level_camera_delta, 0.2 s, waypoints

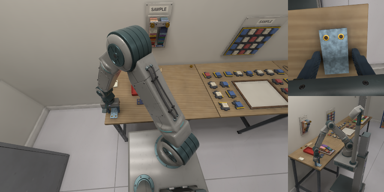R -212 681 330, 1 99 -10, -100 0 -8, 59. Base. Head -5 56. Camera 695, 0 83 56, 100 0 0

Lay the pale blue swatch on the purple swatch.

R501500500500500500460 B500500500
